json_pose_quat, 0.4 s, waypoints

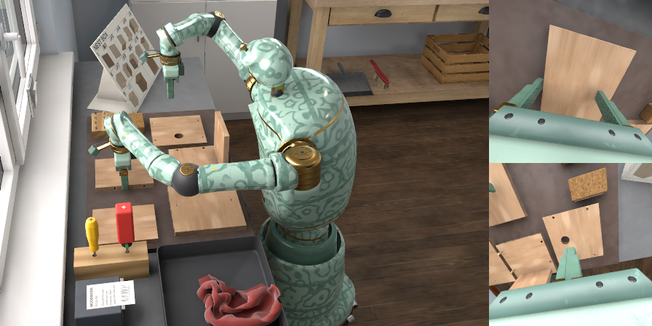R 443 -281 189, 1 2 -100, 0 -100 -2, 0. L 613 -42 49, -1 -19 -98, 2 -98 19, 100. Base. Camera 586 1482 1215, -19 -78 -59, -98 19 6
{"right": {"position": [0.443, -0.281, 0.189], "rotation": [0.010, -1.000, -0.002, -0.005], "gripper": 0.000}, "left": {"position": [0.613, -0.042, 0.049], "rotation": [0.097, 0.995, 0.010, -0.005], "gripper": 0.100}, "base": [0.000, 0.000, 0.000]}

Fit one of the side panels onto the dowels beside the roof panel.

{"right": {"position": [0.443, -0.280, 0.189], "rotation": [0.011, -1.000, -0.002, -0.005]}, "left": {"position": [0.613, -0.049, 0.075], "rotation": [0.099, 0.995, 0.010, -0.002]}}
